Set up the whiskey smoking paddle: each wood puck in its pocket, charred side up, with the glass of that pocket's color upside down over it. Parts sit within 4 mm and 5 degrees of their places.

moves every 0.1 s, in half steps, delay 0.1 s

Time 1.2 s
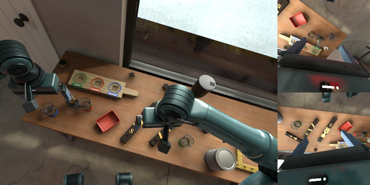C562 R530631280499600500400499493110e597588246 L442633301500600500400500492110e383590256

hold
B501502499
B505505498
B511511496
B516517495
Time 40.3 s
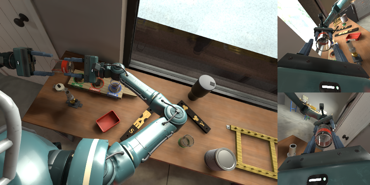C562 R442644345400503504502436577051e551634289 L429643344600500495497576435068e323655293

R527524507504494465500 L446498503e483504473
R524524506505494463500 L467502501
R521522507503494462500
R519522506503494462500 L497500501
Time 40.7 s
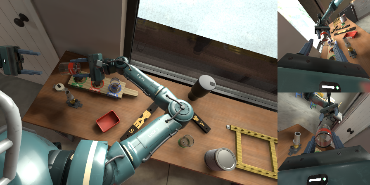C562 R448649346403526501483435574051e552624290 L418643344600500495497576435068e319655287

R519520506505492463500
R519518506505492463500
R517518505503494462500
R517516505505494463500
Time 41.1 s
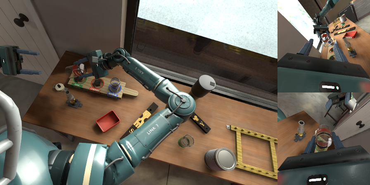C562 R452653347414551497462440571051e550615293 L418643345600500495497576435068e319655287

R517516505505494463500e478450517
R519516506505494463500
R517514505504492460500
R519514506503492462500
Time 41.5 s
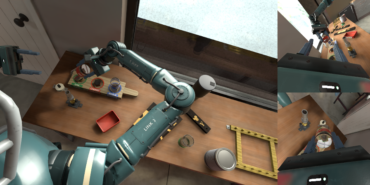C562 R456657348431573496444451567051e545605296 L418643345600500495497576435068e319655287

R518514508505494463500
R521516507505494463500
R521514507505494463500
R521516507505494463500e460462518
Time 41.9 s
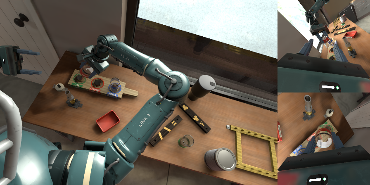C562 R460661350454589496429466562051e538597300 L418643344600500495497576435068e319655287

R523516508505494463500
R525518508503492462500
R527522509503492462500
R527528509503494467500
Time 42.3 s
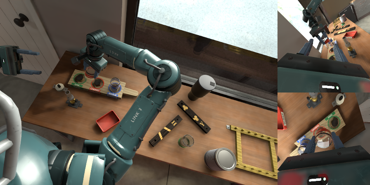C562 R465664351480598498420485558051e530591304 L418643344600500495497576436068e319655287

R522530509505496474500
R515532506503498484500
R507532503
R502522501
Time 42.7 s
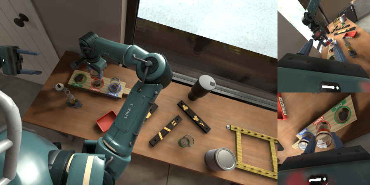C562 R469671353499600500416500555051e523590308 L418643345600500495497576435068e319655287

R501510498
hold
hold
hold
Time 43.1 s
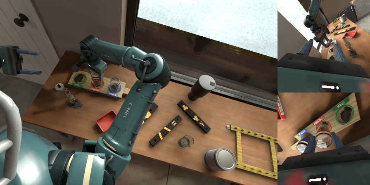C562 R469674353500600500417500555051e523591308 L418643345600500495497576435068e319655287

hold
hold
hold
R500496500
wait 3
R499512502e492498503
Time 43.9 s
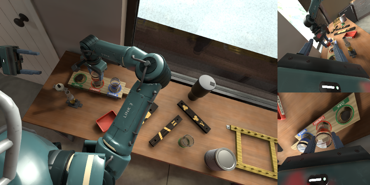C562 R469674353500600500416500555051e523591308 L418643345600500495497576435068e319655287

R499524502e491506507
R499526502e497514507
R500520500e504520506
R500514500e507520505
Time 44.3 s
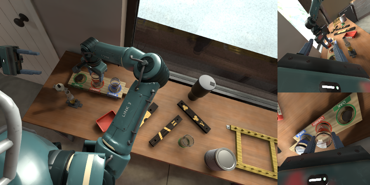C562 R469678354500600500416500555051e522593309 L418643345600500495497576435068e319655287

R501514498e507520503
R500510500e503514503
R500508500
hold
